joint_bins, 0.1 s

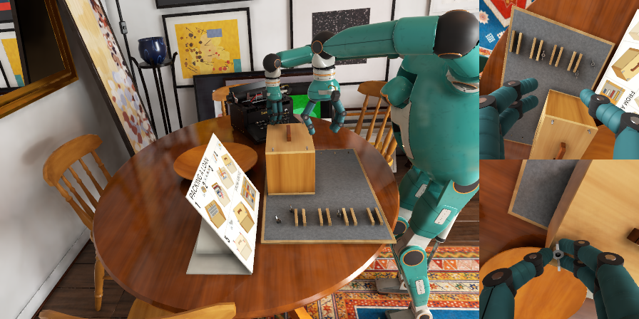R joints 89 37 -68 62 88 -88 -76, 588 -125 212, 1 6 -100, -47 88 5, 5, tips 0 -16 145, 12 7 147, -12 7 147. L joints 120 81 -103 105 -67 82 58, 441 293 337, 1 0 -100, 97 25 1, 49, tips 0 34 146, 12 -33 146, -12 -33 146. Torso joints 480. Base. Camera 567 1273 736, 12 -89 -44, -99 -8 -9

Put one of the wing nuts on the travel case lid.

128 128 128 128 128 128 128 20 128 127 128 128 129 128 128 130 128 128 128 128 128 128 128 128 101 128 128 128 128 128 128 128 128 128 128 128 128 128
